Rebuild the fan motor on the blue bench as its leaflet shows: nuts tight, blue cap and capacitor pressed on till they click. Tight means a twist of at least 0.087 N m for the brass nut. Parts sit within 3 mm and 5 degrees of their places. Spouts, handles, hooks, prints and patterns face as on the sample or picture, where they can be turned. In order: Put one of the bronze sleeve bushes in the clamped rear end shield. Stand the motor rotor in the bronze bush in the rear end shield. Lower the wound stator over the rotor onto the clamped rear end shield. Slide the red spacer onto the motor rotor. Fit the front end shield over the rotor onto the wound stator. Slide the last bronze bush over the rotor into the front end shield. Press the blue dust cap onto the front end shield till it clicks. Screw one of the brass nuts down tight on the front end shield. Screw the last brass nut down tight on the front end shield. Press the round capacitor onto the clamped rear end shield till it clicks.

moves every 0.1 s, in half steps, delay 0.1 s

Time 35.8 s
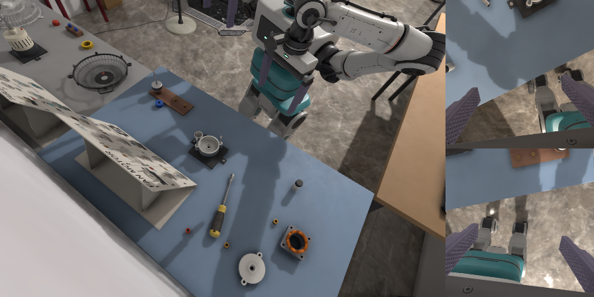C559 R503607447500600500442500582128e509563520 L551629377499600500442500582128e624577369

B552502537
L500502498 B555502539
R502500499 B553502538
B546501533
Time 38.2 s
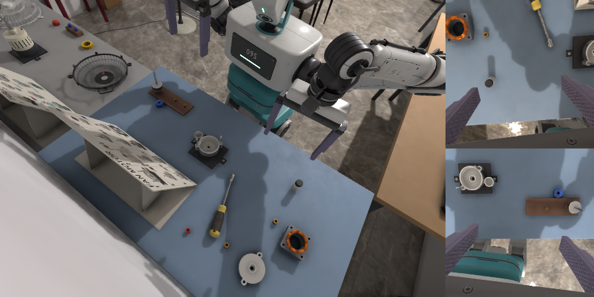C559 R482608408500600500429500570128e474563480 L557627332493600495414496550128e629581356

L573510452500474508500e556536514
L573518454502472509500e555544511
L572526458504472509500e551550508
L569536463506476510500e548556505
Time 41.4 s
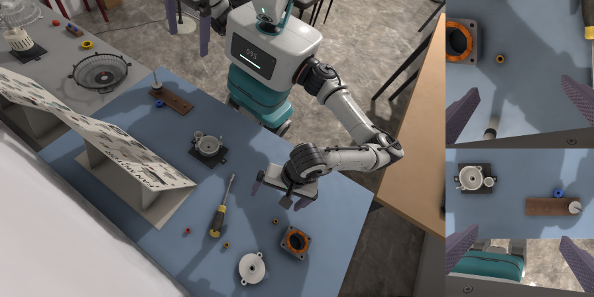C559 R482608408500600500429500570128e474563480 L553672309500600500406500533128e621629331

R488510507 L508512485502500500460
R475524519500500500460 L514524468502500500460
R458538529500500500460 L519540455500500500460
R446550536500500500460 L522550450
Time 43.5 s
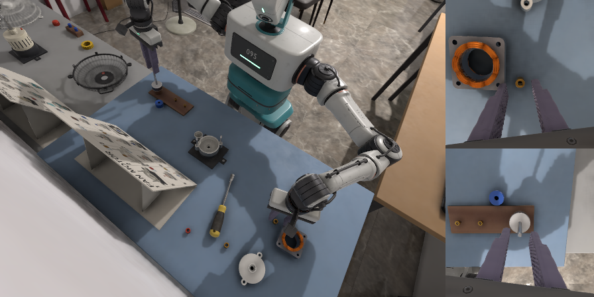C559 R441659437500600500429500570030e444598512 L558684297500600500406500534038e623632332

L498516500
L499526498
R499500498 L499538498
R499500496500500500500 L500546498502500500462
L500530500
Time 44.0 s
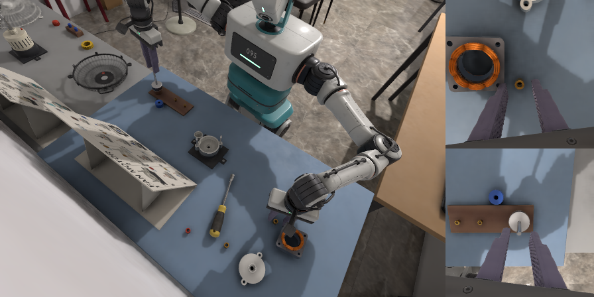C559 R441659438500600500429500570030e444598512 L558687297501600499406501533038e623633332

R500500498 L501526502
L498512500503500503500
hold
hold
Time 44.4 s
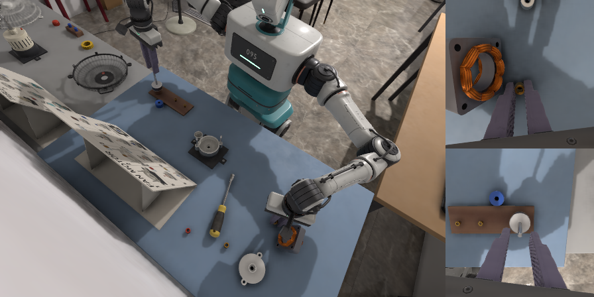C559 R441659437500600500429500570030e444598512 L558691296500600500406500533015e623634332

L500498500
L498484501
L494468507
L477460525
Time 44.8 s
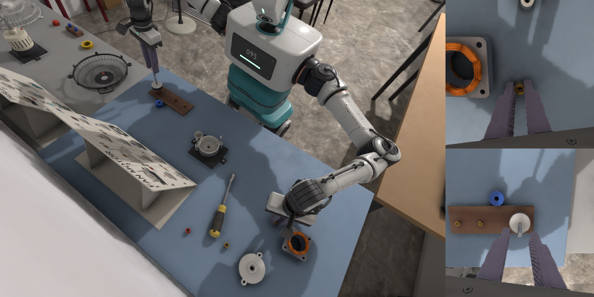C559 R441659437500600500429500570030e444598512 L558689297500600501406500533015e623634332

L458462546
L444468561e470488489
L436472569e462488487
Re502500500 L433478572e456490487
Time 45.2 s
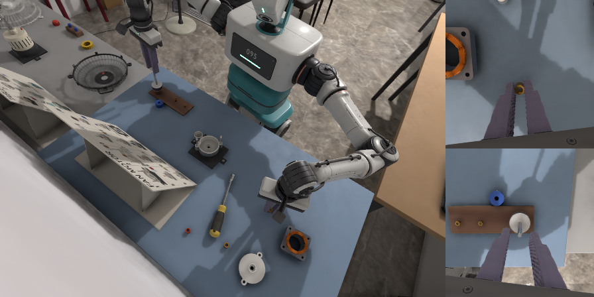C559 R441659437500600500429500570030e444598512 L550681306500600500406500533015e619632331

L433482572
L435484573
L433484572
L433488572e438478493
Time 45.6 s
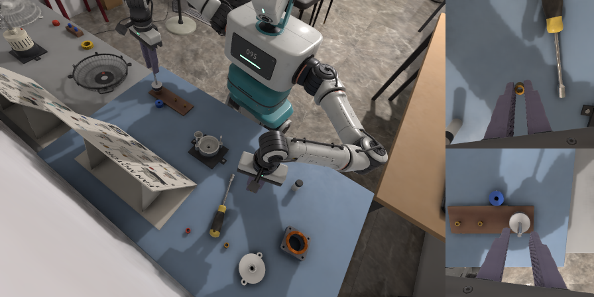C559 R441659437500600500429500570030e444598512 L536677322500600500406500533015e608630328

L433490572e435470497
L433490572e430478500
L433492574
L433492574e428478507
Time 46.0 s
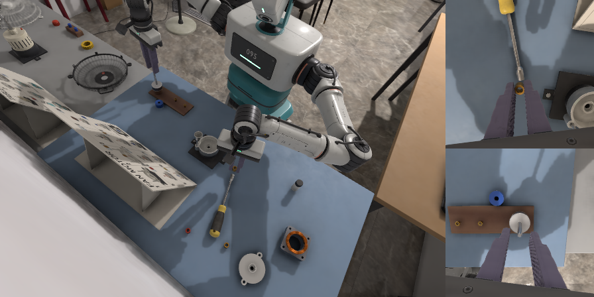C559 R441659437500600500429500570030e444598512 L521674339500600500406500533015e593625327

L433494572e427468513
L436496569500500500500e426476517
L442502562e432488519
L456506547
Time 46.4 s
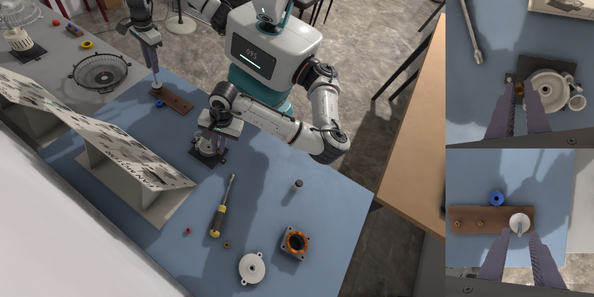C559 R441659437500600500429500570030e444598512 L507673356501600500406501533015e576620331

L472508530
L488506514
L497504503
hold
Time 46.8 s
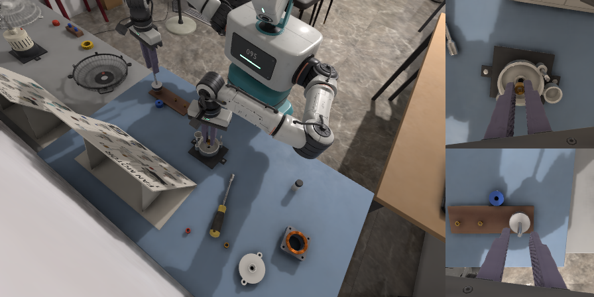C559 R441659437500600500429500570030e444598512 L500674364500600501406500533015e568620333

hold
R500520500 L500516502
R500540500 L501532504
R498550500 L500530502
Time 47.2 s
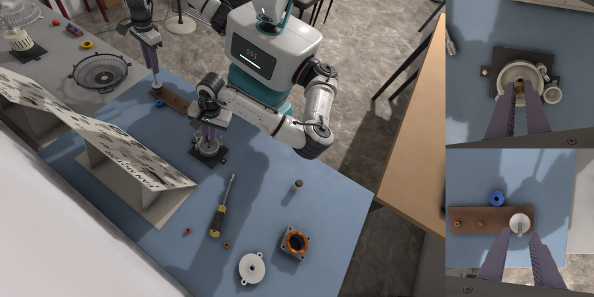C559 R441661437500600500429500570030e443598512 L500676364500600501406500533015e568621333

R500552500 L500522500
R500546500e487530501 L500520500
R500538500e489528502 L500520500
R500522500 L500522500
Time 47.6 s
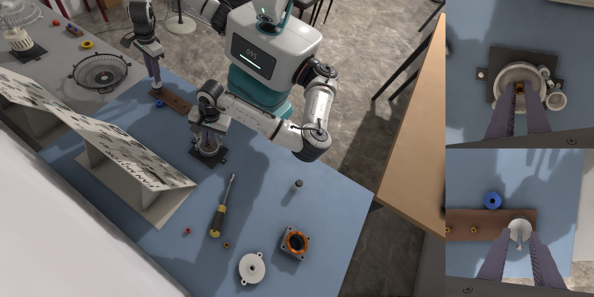C559 R441671437500600500429500570030e441604512 L500681364500600501406500533015e568623333

L500532500500500500500
L500540500
L502544500
L502542500
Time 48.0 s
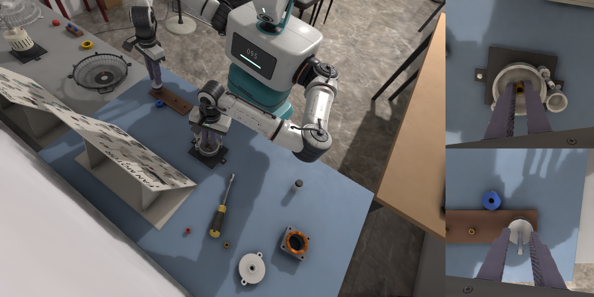C559 R441674438500600500429500570030e441605512 L500682364499600500406499533015e568624333

L502538500
L502522500
L502504500
L502500500
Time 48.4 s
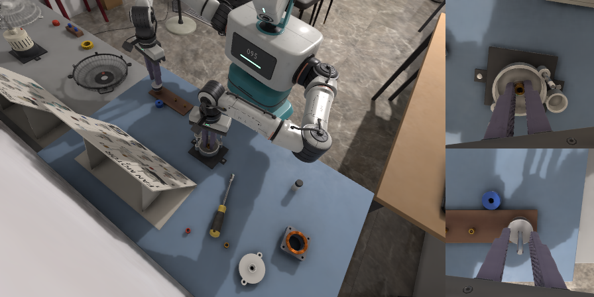C559 R441674438500600500429500570030e441605512 L500682364499600500406499533015e568624333

hold
hold
hold
R500500500500500500470 L502500500500500500513
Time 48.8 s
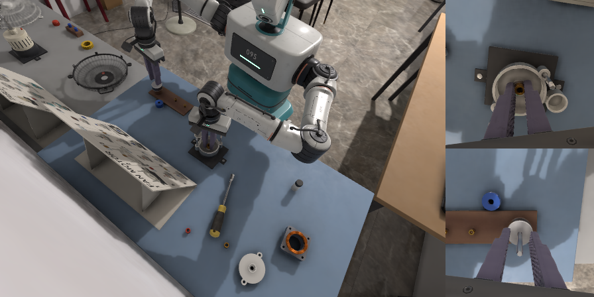C559 R441674437500600500429500570030e441605512 L500682364499600500406499533015e568624333

hold
L502500500500500498500
hold
hold
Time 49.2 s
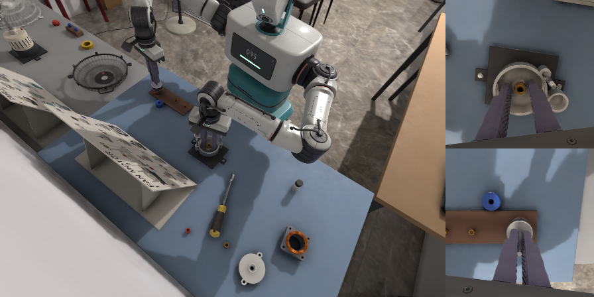C559 R441674437500600500429500570007e441605512 L500682364500600500406500533028e568624333

hold
R500498500 L498496500
R500484500 L498480500
R500468500 L502462499
R500458500 L513454487
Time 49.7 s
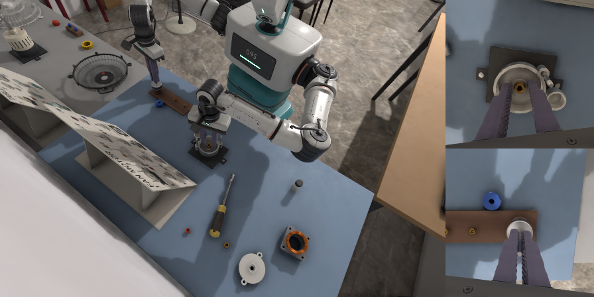C559 R441672437500600500429500570007e441605513 L500679364500600500406500533028e568624333

R502454499 L528456470500502500500e535474492
R513452491 L548468448500504500500
R527452480 L562478431500506500540
R552458463 L568486424500506500540
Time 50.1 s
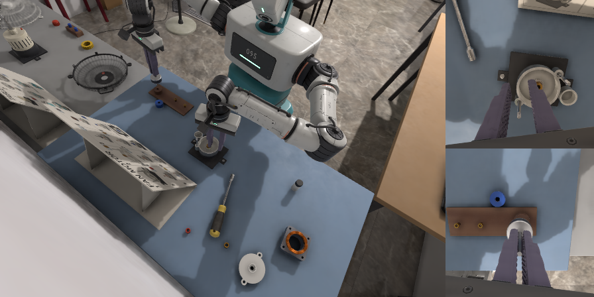C559 R443662436500600500429500570007e442601512 L508671355500600500407500536028e575619331

R569466451e513454447 L570490422500506500540
R576474442e515450436 L570494422500508498540
R577480436e517456428 L571496420500508498540
R576486434e520462425 L569498420500506500500
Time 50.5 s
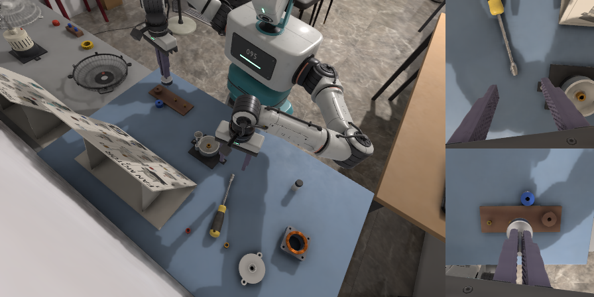C559 R458654424500600500429499570007e444592500 L523669337500600501409500541076e593621328

R573490429e523466421 L570500422500506500500
R571492427e528470418 L570500422498506500500
R567494426e532476417 L570502422498506500500
R564496423e535482416 L570504422500506498500
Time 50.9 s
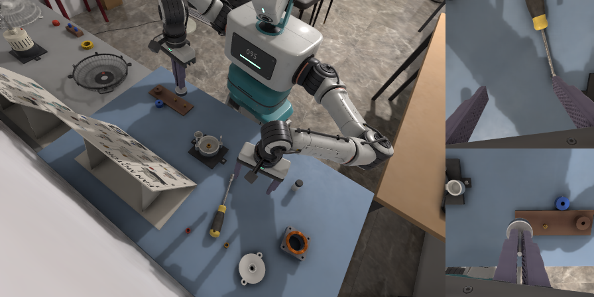C559 R474653408500600501429499570007e449584482 L538669319499600500411499545102e608623329

R562496420e539488415 L568506422500506498500
R559498417e543496416 L568508422498506500500
R555500415e547502417 L570512422498506500500
R552502414e551506418 L570514422498506500500
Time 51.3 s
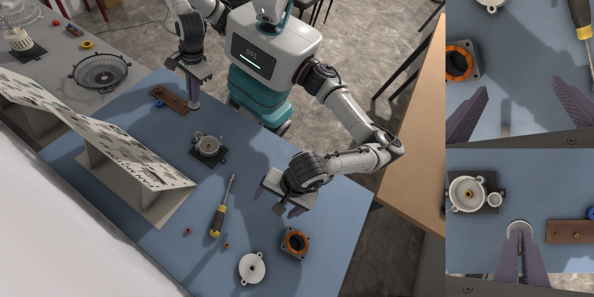C559 R487652390500600501429499570007e458581462 L553670301500600501413499549102e618625331

R550504413e554512420 L568518424498506500500
R543506416e555520425 L562524429498506500500
R536508420 L554530439498506500500
R525512440 L537532457
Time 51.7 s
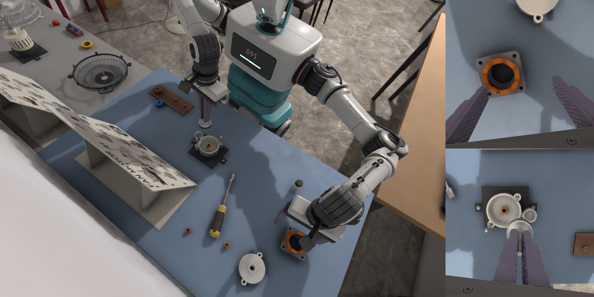C559 R497653371500600501429500570007e470584443 L567675284499600501415499553102e622626332

R515512463 L520530476
R506506483 L506516491
L500504498
R498500500
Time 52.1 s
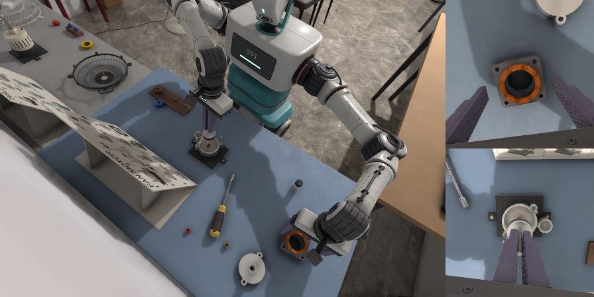C559 R500655363500600500429500570007e476588434 L571680280500600500416500554102e623628332

hold
R500502500 L500502500
R500514500 L498508500500496500500
R500528500 L498518500500492500500
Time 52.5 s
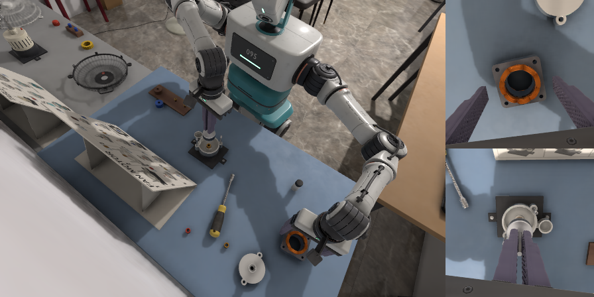C559 R500656363500600500429500570007e476588434 L571680279500600500416500554102e623628332

R500536500 L499528498500492500500
R500538502 L499532498500492500500
R502530500 L498530500
R500518500 L500524500
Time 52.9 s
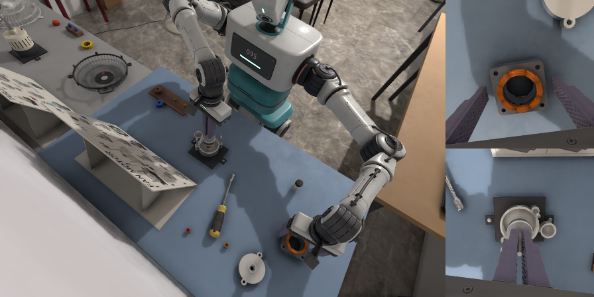C559 R500664363500600500429500570007e474591434 L571686279500600500413500548102e623630332

R500516500 L500514500
R500518500 L500504500
R500518500
R500514500e502498500
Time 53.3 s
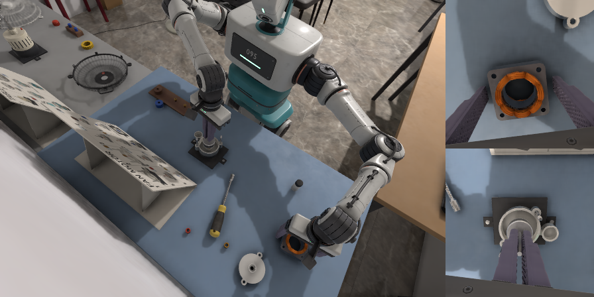C559 R500668363500600500429500570007e473593433 L571689279500600500413500548102e623631332

hold
R500502500
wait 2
R500504500500500500517 L500500500500500500460
L500500500500500500460
L500500500500500500460
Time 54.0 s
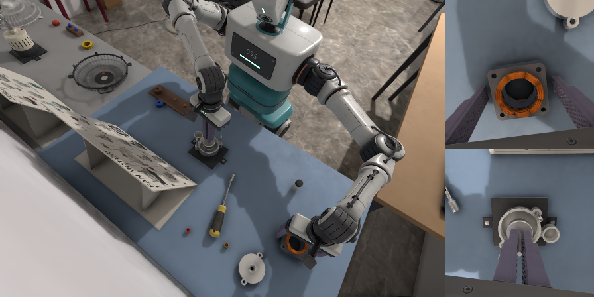C559 R500669363500600500429500570007e474592433 L571689279500600500413500548102e624631332

hold
L500500500500500500460
L500500500500500500490
R500488500 L498490501500500500490
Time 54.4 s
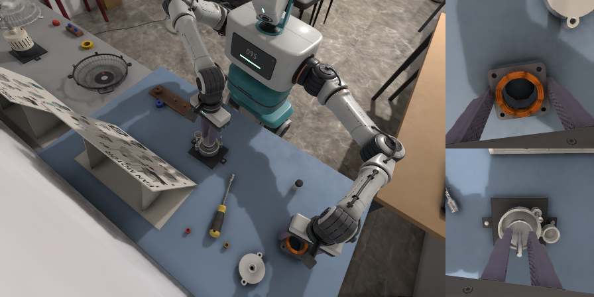C559 R500670363500600500429500570024e474593433 L571689279500600500413500548080e624631332

R500466500 L497472503500500500490
R500444502 L484452517
R500428502 L464442541500502500500
R494430509 L447438559e490482498
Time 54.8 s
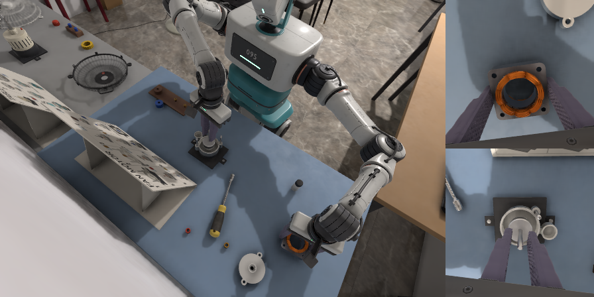C559 R500663363500600500429500570024e475590434 L569684281500600500412500548080e623630332

R481450520 L440444568500504500500e488478497
R462474536 L438450571
R443498556 L436454571502504500500
R430512568500500500532e437486567 L435456573
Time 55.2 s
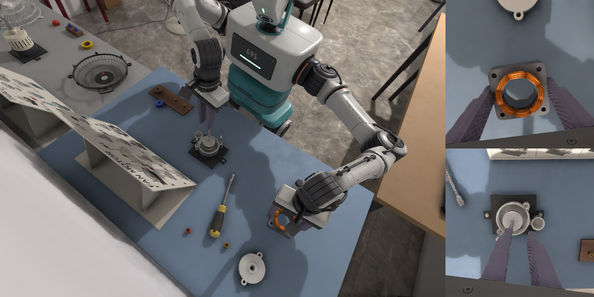C559 R496652367500600500429500570024e472586439 L557673295500600500414500550080e620626331

R427522573e440492572 L437458573500502500500
R429526571e440502572 L437460573500504500500
R428530569e444508571 L435460573e458466494
R428534569 L433462572500504502500e461454499
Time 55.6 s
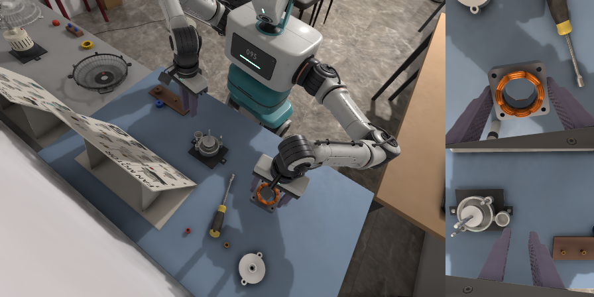C559 R481656383500600499429501570039e458585455 L544665312501600500415501553080e612623329

R432536570 L435464575e454454501
R432538570 L437464575502504500500e448462502
R430540568 L435466575e443454507
R433544566 L435466573500502500500e442454511
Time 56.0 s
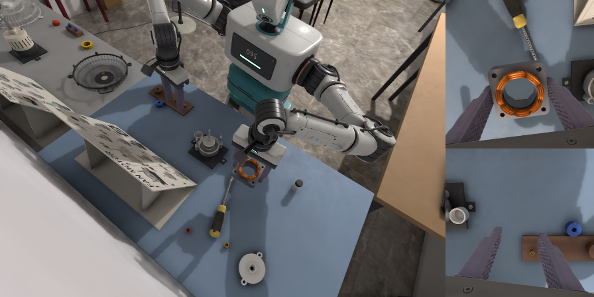C559 R465664399500600499429500570056e448588472 L529657329500600500416500555080e601613330

R435548567 L435466575500504500500e435462513
R438552561 L435470575e431470514
R444558554 L433472574500504502500e430472518
R459554542 L435476573500504502500e431474522
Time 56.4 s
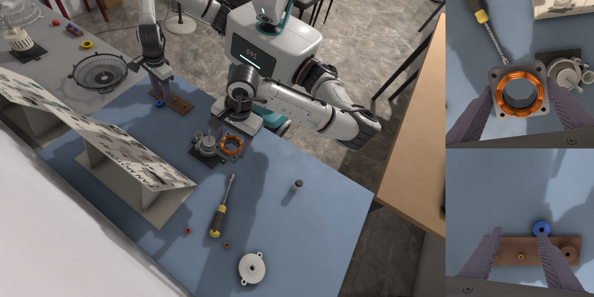C559 R451675413500600499429501570056e441595487 L515651346501600500417500556080e586604333

R475544525 L440482570e434478525
R489528512 L451492558500502500500e445486522
R497512503 L466504539e461496515
L483506521e484500506
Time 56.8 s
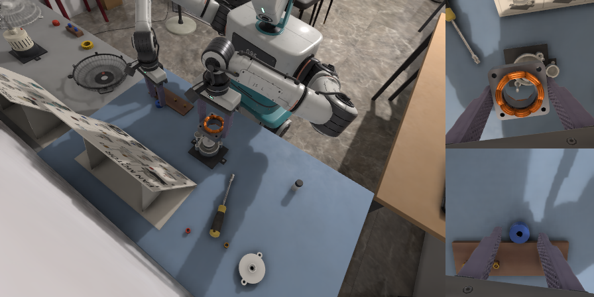C559 R444685420500600500429500570056e439601493 L502648361500600500419500558080e572600338

L494502507e498500501
hold
L500496500500502500500
hold
